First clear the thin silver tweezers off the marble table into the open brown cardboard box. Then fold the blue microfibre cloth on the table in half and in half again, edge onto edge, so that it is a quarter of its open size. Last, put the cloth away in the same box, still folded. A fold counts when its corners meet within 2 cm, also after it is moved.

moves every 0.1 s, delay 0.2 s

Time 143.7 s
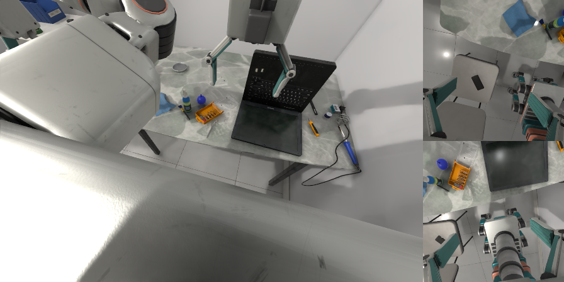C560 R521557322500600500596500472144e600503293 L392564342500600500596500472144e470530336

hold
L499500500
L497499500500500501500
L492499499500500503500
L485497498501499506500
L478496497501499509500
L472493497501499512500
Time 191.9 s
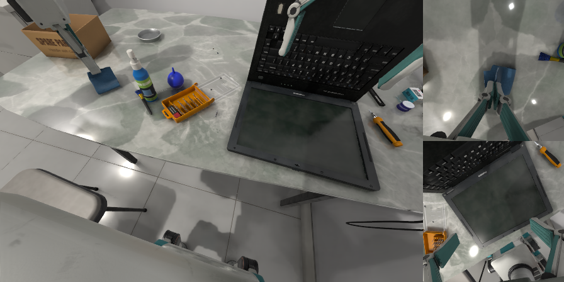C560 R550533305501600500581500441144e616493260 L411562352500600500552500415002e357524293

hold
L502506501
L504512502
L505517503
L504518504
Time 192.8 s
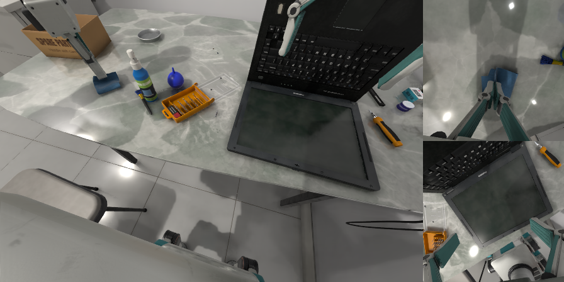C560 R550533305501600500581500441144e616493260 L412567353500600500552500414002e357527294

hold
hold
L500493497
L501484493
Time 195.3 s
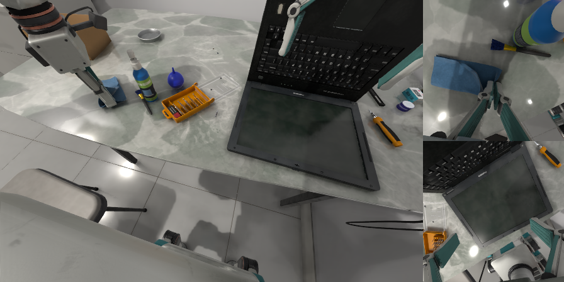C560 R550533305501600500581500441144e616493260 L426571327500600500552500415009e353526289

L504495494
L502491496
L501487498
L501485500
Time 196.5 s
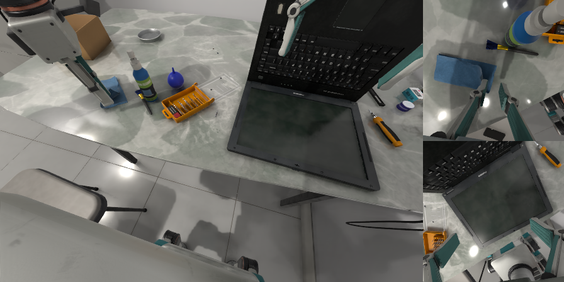C560 R550533305501600500581500441144e616493260 L427565324500600500552500415027e354523290

hold
L499506501501501501500
L499512503502502502500
L499518504503502502500
L499520504503502502500
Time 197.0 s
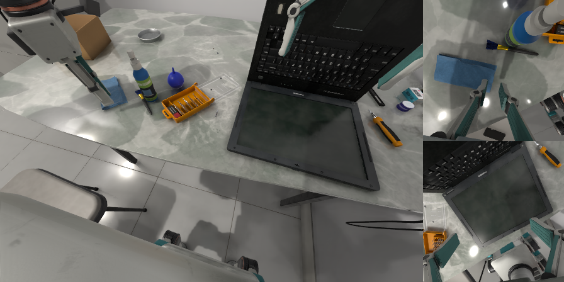C560 R550533305501600500581500441144e616493260 L427565325500600500552500414027e354523290

L499518502
L499514501501501501494
L499509502
L498506503500500500487
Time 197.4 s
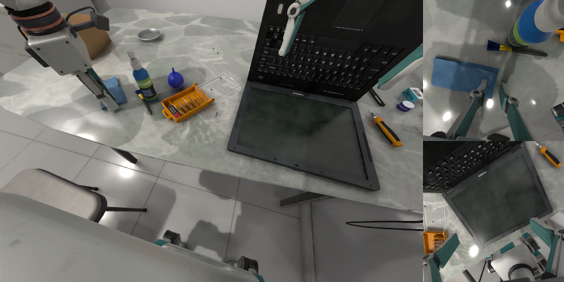C560 R550533305501600500581500441144e616493260 L427571326498600503550504413027e354526290

L497506505
L497505504500500500493
L497506504500500500493
L497506504
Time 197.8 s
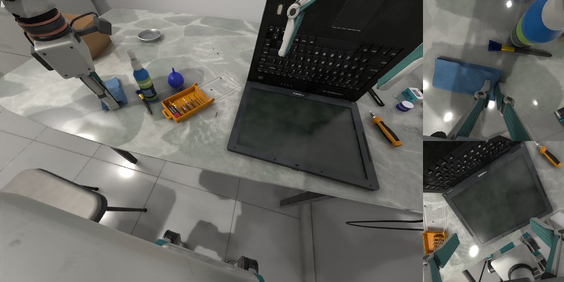C560 R550534305501600500581500441144e616494260 L427573327498600504549505413013e354527290

hold
hold
hold
L499504501
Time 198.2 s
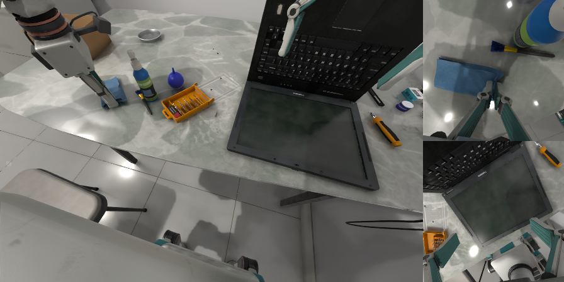C560 R550534305500600500581500441144e616494260 L426573328498600505549505413005e353527290

L499498501498500500500
L498489502496500499500
L497477505496500498500
L495467508497500498500
L492465514
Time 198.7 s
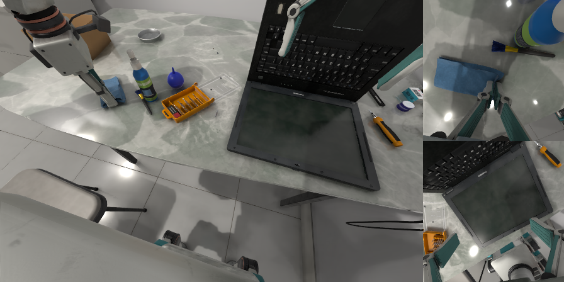C560 R550534305501600500581500441144e616493260 L426572328498600503549504413004e354527290

L489470519
L488479522499500500500
L489487520
L492494513
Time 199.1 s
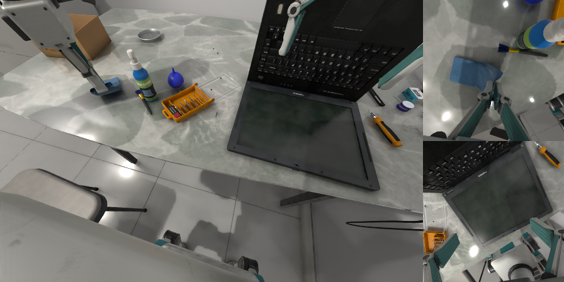C560 R550533305501600500581500441144e616493260 L424562331500600500549500413004e355523291

L496498506
hold
hold
hold
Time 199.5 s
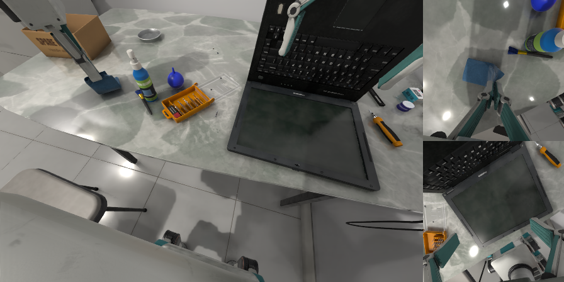C560 R550533305501600500581500441144e616493260 L420557337500600499549499413004e356521292

L497502506
L494503513
L489506521
L487510525501500500500
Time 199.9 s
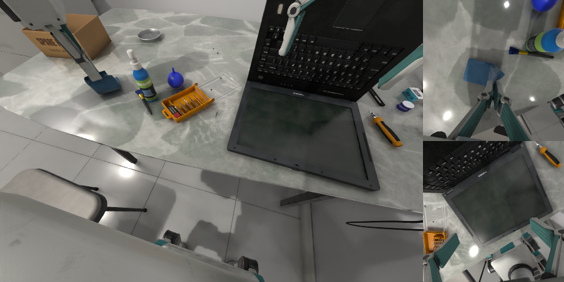C560 R550533305501600500581500441144e616493260 L420557338500600500549500413004e356521292

L486514526
L487518525
L489520521
L491521516
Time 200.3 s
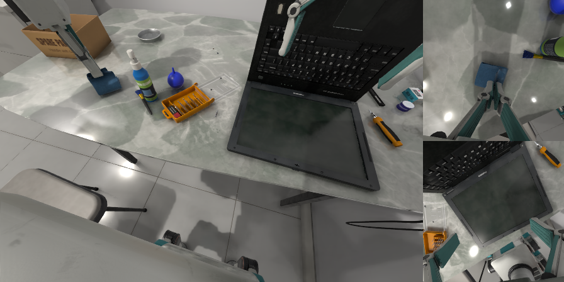C560 R550533305501600500581500441144e616493260 L416561347500600500549500413004e357523293

L493520510
L496517506
L498512503
hold
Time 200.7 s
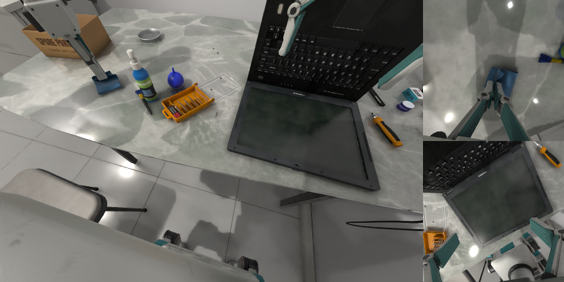C560 R550533305501600500581500441144e616493260 L413568352500600500549500413004e357527294

hold
hold
L500499500500500500520
L499499501500500500522
L499498502
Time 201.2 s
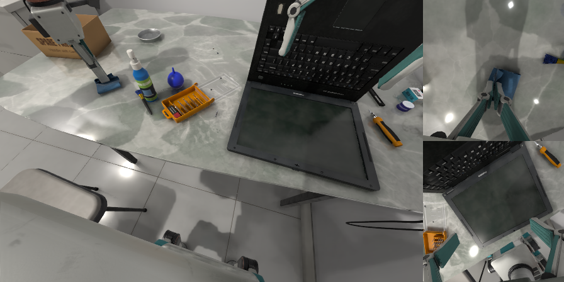C560 R550533305501600500581500441144e616493260 L412570353500600500549500413004e357528294

L499497502
L499496502
L499493502500500500509
L499488501
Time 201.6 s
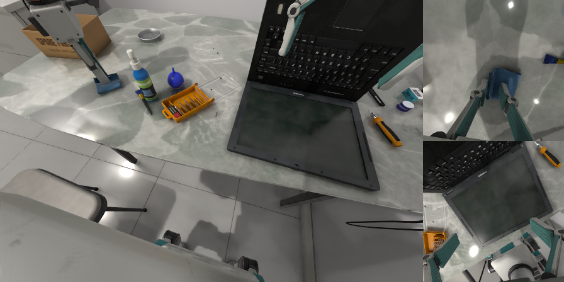C560 R550533305501600500581500441144e616493260 L412569353500600500549500413026e357528294

L501483498500500500524
L504483493
L506486489500500500522
L507492489
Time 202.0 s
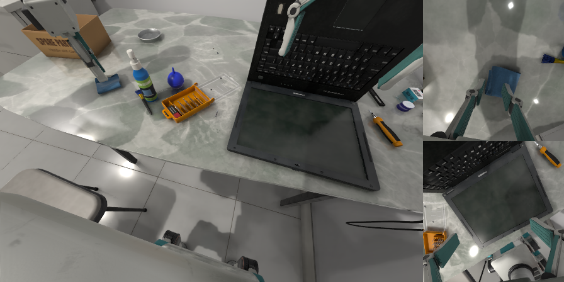C560 R550533305501600500581500441144e616493260 L412566353500600500549500413048e357527294

L505495491
hold
L501499497
hold
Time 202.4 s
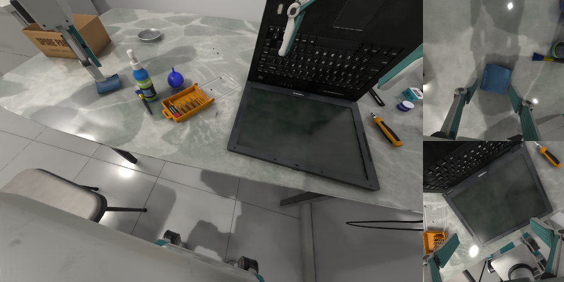C560 R550533305501600500581500441144e616493260 L414562350500600501549501413070e357525294

hold
hold
L500502500498500499491
L500504501495500497474
L501508502492500495500
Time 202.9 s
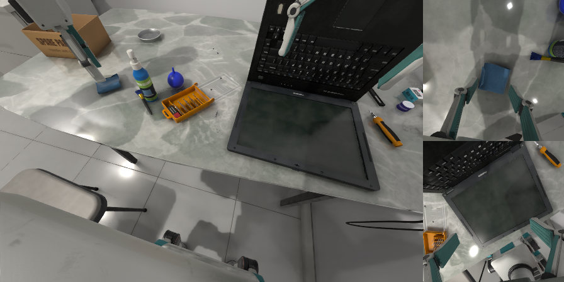C560 R550533305501600500581500441144e616493260 L414562349500600500549500413070e357524294

L501512502490500494467
L501515502491500495500
L500517501493500496500
L500517501496500498500
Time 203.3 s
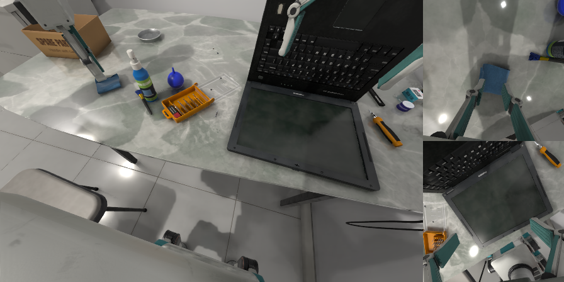C560 R550533305501600500581500441144e616493260 L414563350504600494549493413038e358525295

L500516500
L501513500503500502500
L501509498508500504500
L501507498511500506500
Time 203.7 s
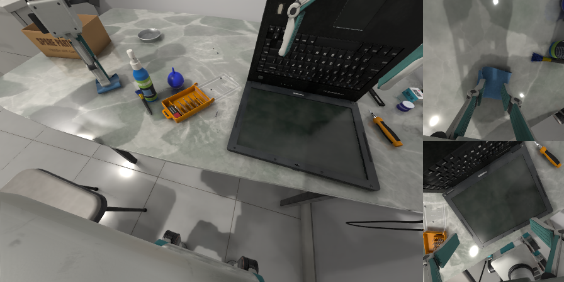C560 R550533305501600500581500441144e616493260 L414570350508599486549484414036e358528296

L501507498511500506491
hold
L500506500503500502490
L500505501500500500491
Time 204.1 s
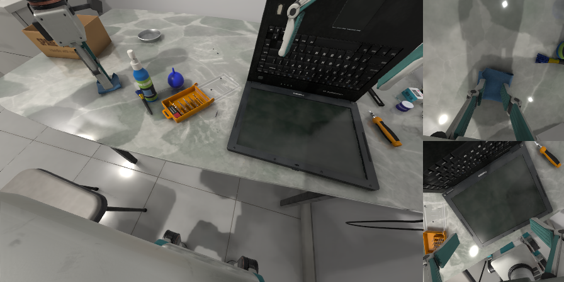C560 R550534305501600500581500441144e616493260 L415571350502600497550496413035e356529294

L499505501499500500490
L499505501499500500493
L499505501499500500492
L500505501499500500494
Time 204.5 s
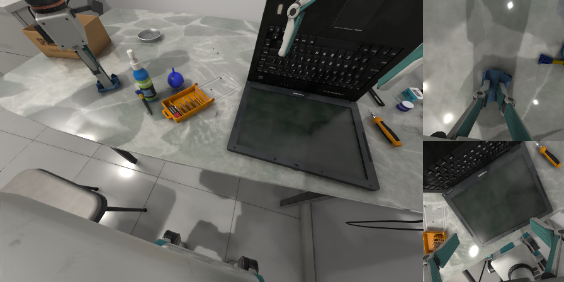C560 R550534305501600500581500441144e616493260 L414572350500600500550500413016e356529293

hold
L500505500
hold
hold
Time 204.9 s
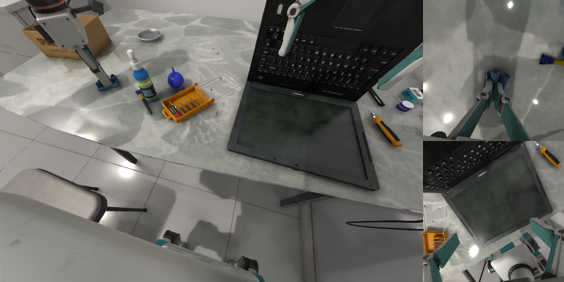C560 R550534305501600500581500441144e616493260 L414572351500600500550500413006e356529293

L500504500
L500499500
L500493500
L500483500
L500474500500500500490
L500473500
L500479500500500500500
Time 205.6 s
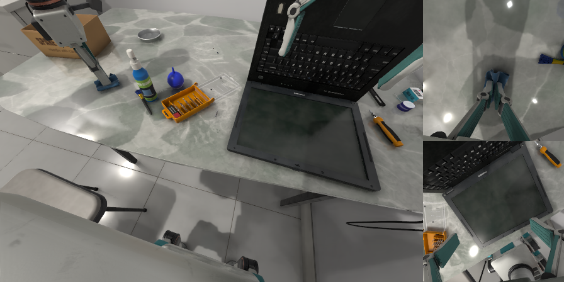C560 R550533305501600500581500441144e616493260 L414570350500600499550500413006e357528293

L500488500
hold
hold
hold
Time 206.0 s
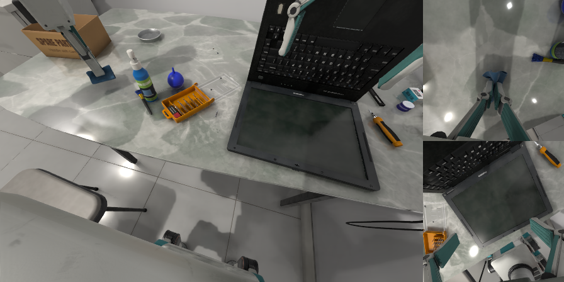C560 R550533305501600500581500441144e616493260 L414562350500600500550500413005e358524294

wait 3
L495498506500498500500
L488494514501496499500
L479486526503489498500
L472479535505483497500
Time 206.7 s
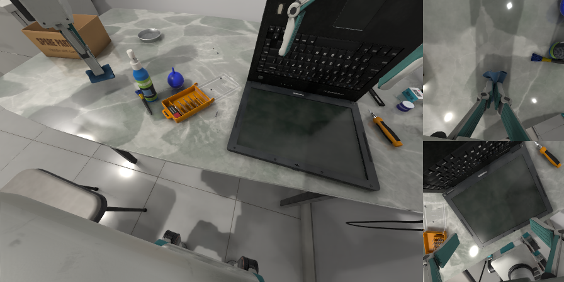C560 R550533305501600500581500441144e616493260 L414561351500600500550500413005e358524295

L467472541507477496500
L464469543507475496500
L463468544508474496500
L462468545508473496500
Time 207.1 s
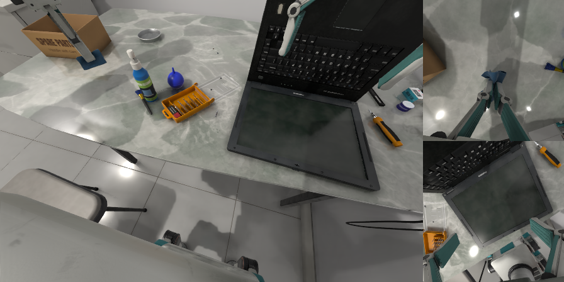C560 R550533305501600500581500441144e616493260 L407556359503600503561500421005e358522295

L462469546508473496500
L461472547508473496500
L460477548508473496500
L460483550508474497500
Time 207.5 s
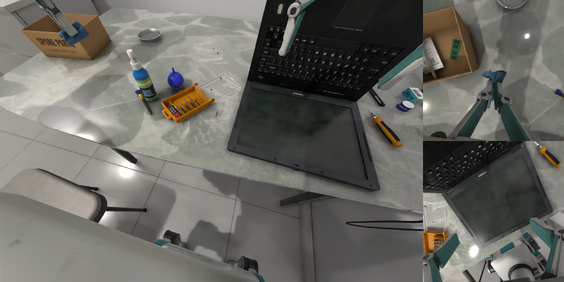C560 R550533305501600500581500441144e616493260 L393544377507599513585501447005e362519298

L460493549507479498500
L463503547505486499500
L469511537504492500500
L478513527
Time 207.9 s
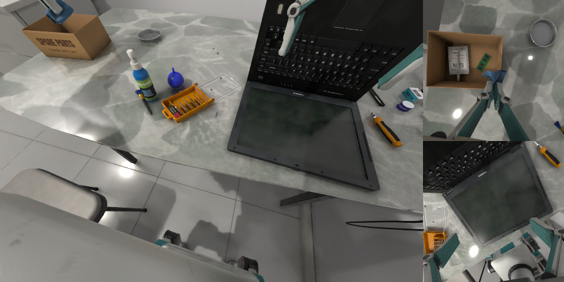C560 R550533305501600500581500441144e616493260 L381538391507598521596500471005e370515305

L487509515
hold
hold
hold
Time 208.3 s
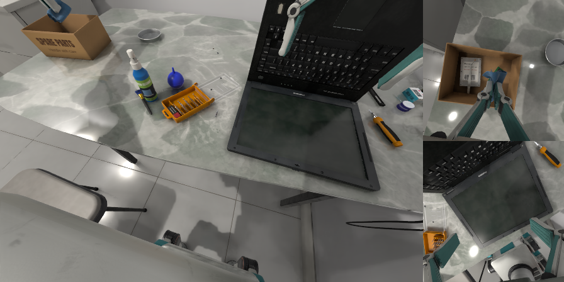C560 R550533305501600500581500441144e616493260 L371541403506597525598499481005e380512311

hold
hold
L499507503
L498516505
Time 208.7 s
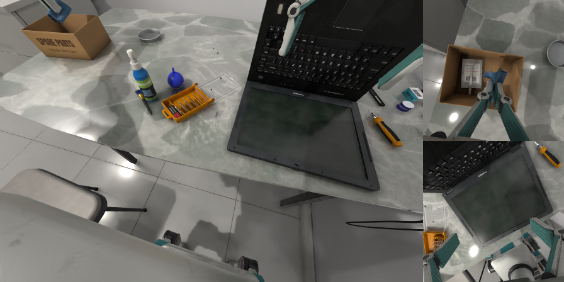C560 R550533305501600500581500441144e616493260 L370542404505597526598500481005e380512311

L498530506499500500500
L499540504
L499546501
L499547500
